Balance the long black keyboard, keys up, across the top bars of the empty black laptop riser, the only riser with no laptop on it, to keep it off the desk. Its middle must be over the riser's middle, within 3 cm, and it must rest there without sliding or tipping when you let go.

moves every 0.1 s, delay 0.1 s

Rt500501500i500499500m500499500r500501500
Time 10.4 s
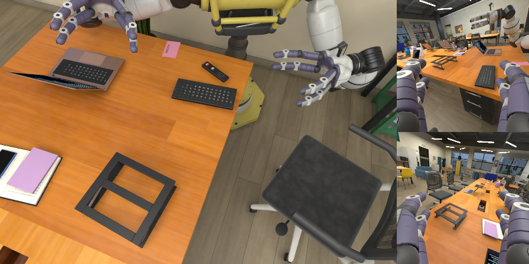C559 R416637422501507400402483498202t529383735i529616735m471616735r471384735e352713562 L588684420402507480482517597202t529617735i529383734m471383734r471617734e700774498

R506502502501498501500t500511500i500489500m500489500r500511500
R516505505503496502500t500507502i500490503m500490503r500510503
R527510509506493503500t500503500i500497500m500497500r500503500
R536515513508490504500t500500499i500498499m500498499r500502499
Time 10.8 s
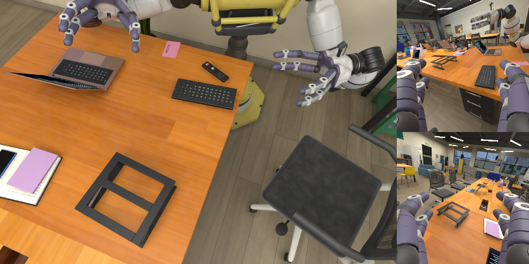C559 R421639424505510401402481493191t529391736i529608736m471608736r471393736e352713562 L588684420402507480482517597202t529617735i529383734m471383734r471617734e700774498

R539520515510488505500i500500498m500500498r500500498
R538522514511486506500t500503499i500498499m500498499r500502499
R537523513512485506500t500506502i500492502m500492502r500508502
R534525513512485506500t500515503i500477504m500477504r500523504
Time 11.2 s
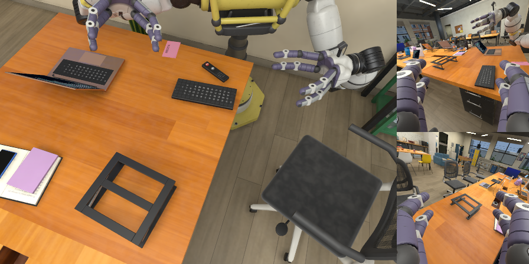C559 R438648430521525406407475473187t529393734i529606735m471606735r471394735e351708561 L588684420402507480482517597202t529617735i529383734m471383734r471617734e700774498

R531525512512485506500t500504501i500493501m500493501r500507501
R531525511512484506500t500496498i500508498m500508498r500492498
R531526510512485505500
R529526509512486505500
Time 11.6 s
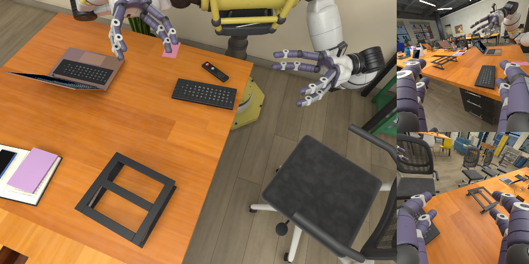C559 R453660436537543417418474449178t529397735i529600736m471600736r471400736e350701560 L588684420402507480482517597202t529617735i529383734m471383734r471617734e700774498

R529527509512485506500
R528528509512485506500t500499500
R528529508512486505500
R528529508511486505500
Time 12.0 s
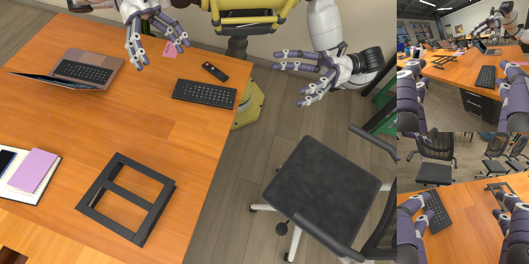C559 R467673441548559436433478429185t529394734i529605735m471605735r471395735e350689558 L588684420402507480482517597202t529617735i529383734m471383734r471617734e700774498

R528531508511486506500
R528532507511486506500
R530534506511486505500e509457481
R531537505511485505500
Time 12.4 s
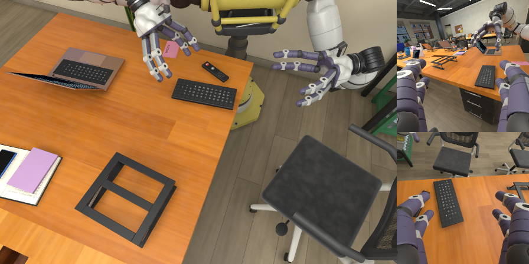C559 R480687445554573458452485414186t529394735i529605735m471605735r471395735e351671554 L588684420402507480482517597202t529617735i529383734m471383734r471617734e700774498

R532541504511486506500
R533542503510487506500
R530541502508490504500
R527540500505494502500e516479470
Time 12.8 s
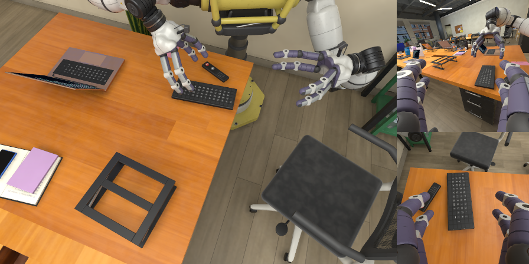C559 R494705448553583482472497404186t529394735i529605735m471605735r471395735e358649541 L588684420402507480482517597202t529617735i529383734m471383734r471617734e700774498

R521532499502497500500
R514522499
R507512499
hold
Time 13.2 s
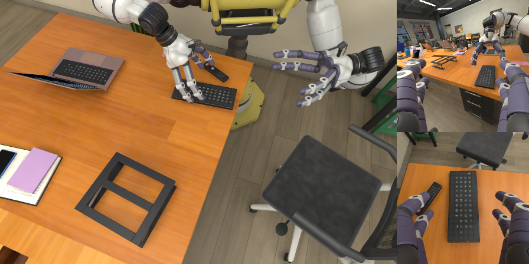C559 R502718447553584487476500403186t529394735i529605735m471605735r471395735e364642530 L588684420402507480482517597202t529617735i529383734m471383734r471617734e700774498

hold
R499500500500500500500
hold
R502501499t500508500i500494500m500494500r500506500
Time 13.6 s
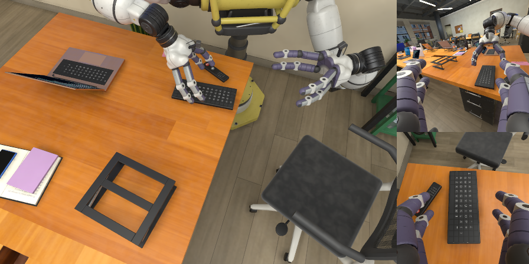C559 R502718447553584487476500403186t529394735i529605735m471605735r471395735e364642530 L588684420402507480482517597202t529617735i529383734m471383734r471617734e700774498

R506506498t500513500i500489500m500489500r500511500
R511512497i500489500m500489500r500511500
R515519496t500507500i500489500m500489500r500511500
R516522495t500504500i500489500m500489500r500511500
